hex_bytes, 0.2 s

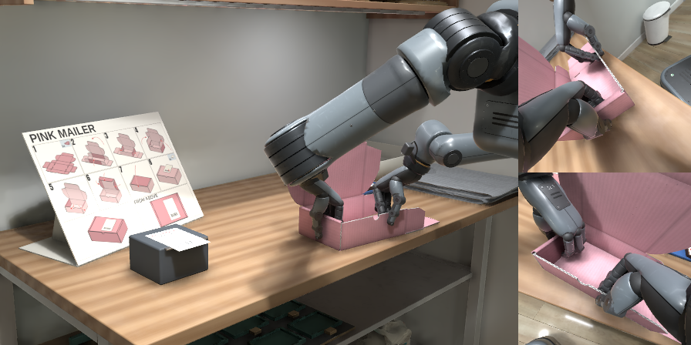R 306 445 1410, -11 93 -35, -62 20 75, 0, tips 17 31 122, 23 45 123, 6 46 123, -13 46 119. L 152 467 1365, -14 99 -10, -79 -17 -59, 10, tips 17 -39 122, 25 -65 124, 6 -67 124, -14 -64 121. Base. Camera 1292, 0 23 97, 100 -1 0

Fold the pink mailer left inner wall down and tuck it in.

81A7F67B87F08067FDFFF7E66FF84D80688683980083A81A80181A807800800800800800800FFF81C7157907EE8847D98008497EC80081E7F9800800800
